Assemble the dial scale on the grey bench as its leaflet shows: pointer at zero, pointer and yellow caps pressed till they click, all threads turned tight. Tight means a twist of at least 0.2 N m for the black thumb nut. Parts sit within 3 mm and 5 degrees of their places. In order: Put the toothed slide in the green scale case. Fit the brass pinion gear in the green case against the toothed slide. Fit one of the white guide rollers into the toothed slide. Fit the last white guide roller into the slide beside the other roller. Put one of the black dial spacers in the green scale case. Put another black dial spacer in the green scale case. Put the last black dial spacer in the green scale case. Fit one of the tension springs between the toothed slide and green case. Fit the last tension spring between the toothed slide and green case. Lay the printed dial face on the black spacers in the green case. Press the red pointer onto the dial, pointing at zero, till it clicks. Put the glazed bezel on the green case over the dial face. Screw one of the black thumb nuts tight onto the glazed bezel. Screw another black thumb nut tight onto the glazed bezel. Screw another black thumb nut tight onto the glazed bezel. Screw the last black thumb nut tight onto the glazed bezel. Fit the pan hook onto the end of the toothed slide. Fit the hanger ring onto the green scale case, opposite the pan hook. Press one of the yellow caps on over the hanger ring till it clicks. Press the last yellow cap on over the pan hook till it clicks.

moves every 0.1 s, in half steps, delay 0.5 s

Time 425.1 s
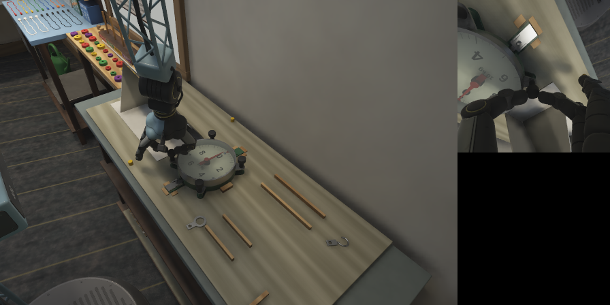C543 R454660418494598518400493505017t500477658i530594676m500518661r470597676e453485361

hold
hold
R498504499t500513493m500480489r500499500
Rt500505498m500493497
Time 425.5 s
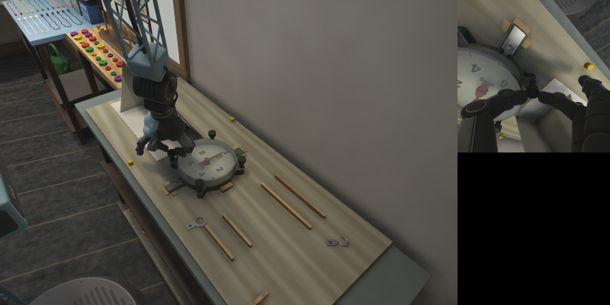C543 R455660418500598519407492536017t500477659i530594676m500518661r470597676e445482369

Rt500499500m500500501r500501500
Rm500501500r500501500
Rt500498500
R498502499m500502500
Rt500496500m500504500
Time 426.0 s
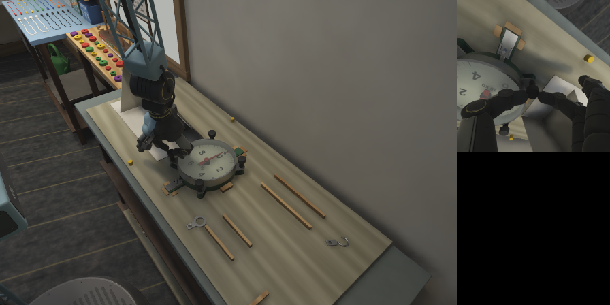C543 R455660418501598519409493541017t500477659i530594676m500518661r470596676e444482371

Rt500494500i500510495m500507500r500509495
Ri500517491r500516491
Rt500499500i500517491m500503500r500516490
Rt500502500i500516490r500515490
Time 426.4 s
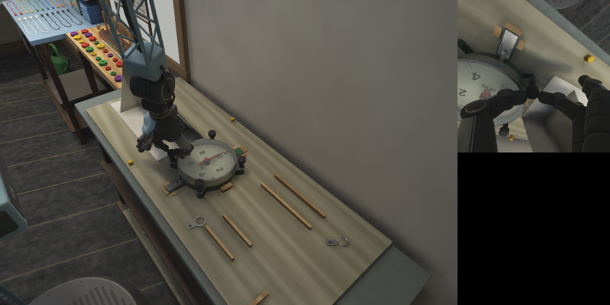C543 R454660418500598519409492541019t500476658i530594676m500518661r470597676e444482371

Ri500515489r500511491
Rr500510491
Ri500507494
Ri500503497r500505496
